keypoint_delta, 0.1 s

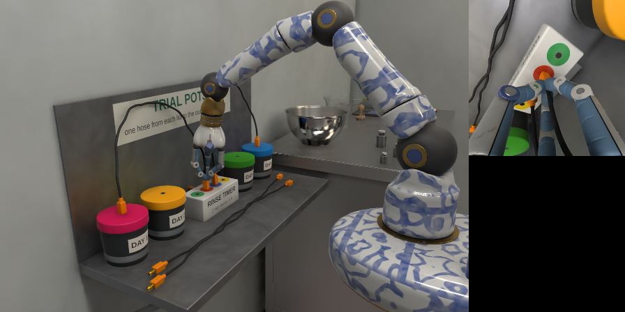R -88 373 1049, -14 99 8, -88 -16 45, 2, tips 0 -8 146, 8 -1 145, -9 6 147. Base. Camera 484, -1 29 96, 100 2 0

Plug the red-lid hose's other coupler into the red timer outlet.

R500498500535507483465494518t500529479i465485468m536479466 B500500500
